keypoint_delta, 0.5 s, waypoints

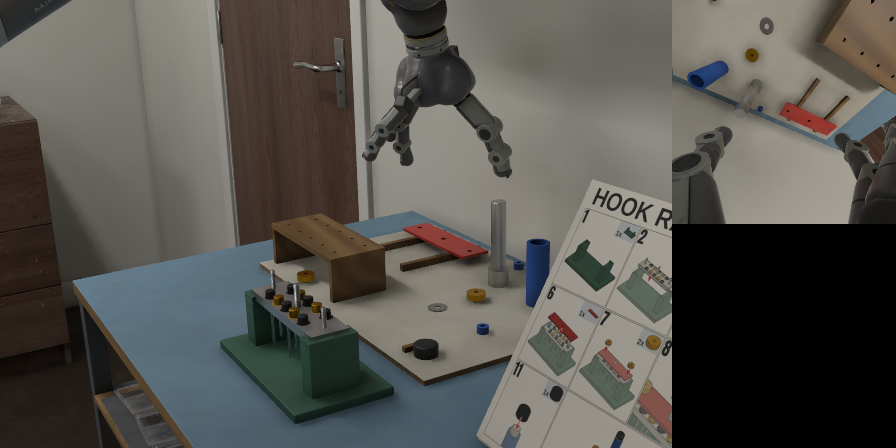R 154 346 1368, 20 95 24, -80 1 60, 140, tips 0 -82 176, 30 124 157, 0 80 178, -30 124 157. Base. Camera 540, -2 31 95, 100 5 0

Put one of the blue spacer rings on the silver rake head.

R544573566490508487544473553t500499500i500500500m500501500r500499500
